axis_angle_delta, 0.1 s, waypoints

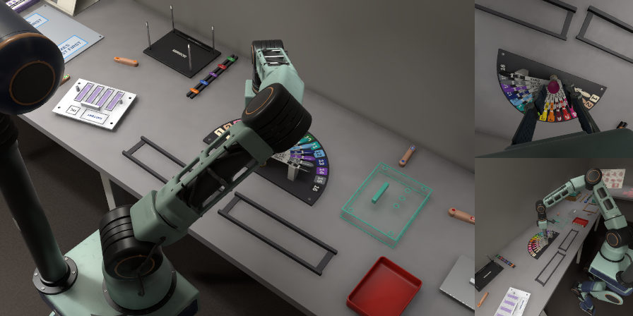R 520 105 98, -1 0 -100, -65 76 0, 39. Base. Camera -277 -563 1238, 47 45 -76, 69 -72 0

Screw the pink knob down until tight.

rotation: -0.01 0.02 -1.00 0.6; gripper: 1.4
base: -0.1 0.1 0.0
